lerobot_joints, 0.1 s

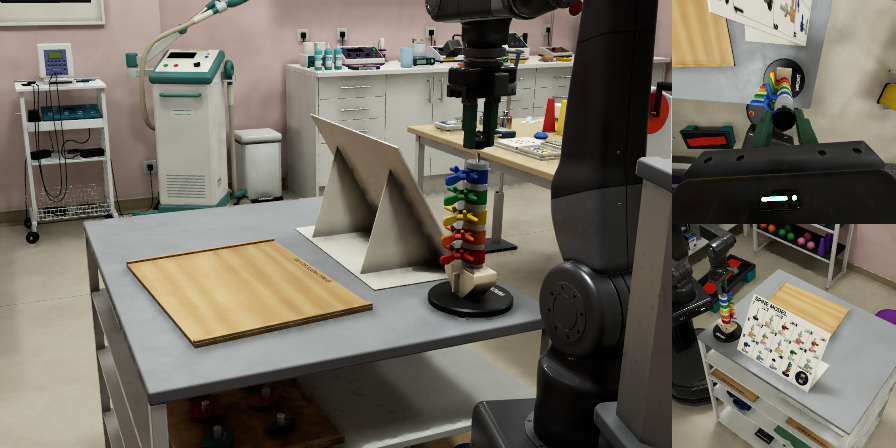R joints -17 12 82 0 86 -10, 460 53 291, 0 0 -100, 46 -89 0, 31. Torso joints 460. Base. Camera -787 415 528, 95 -9 -29, -10 -100 0
{"j1.pos": -16.8, "j2.pos": 12.2, "j3.pos": 82.0, "j4.pos": 0.1, "j5.pos": 85.6, "j6.pos": -10.3, "grip.pos": 28, "t1.pos": 459.7, "forward.pos": 0.0, "left.pos": 0.0, "turn_left.pos": 0.0}

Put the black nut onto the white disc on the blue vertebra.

{"j1.pos": -16.8, "j2.pos": 12.3, "j3.pos": 82.3, "j4.pos": 0.1, "j5.pos": 85.2, "j6.pos": -10.3, "grip.pos": 19, "t1.pos": 459.7, "forward.pos": 0.0, "left.pos": 0.0, "turn_left.pos": 0.0}
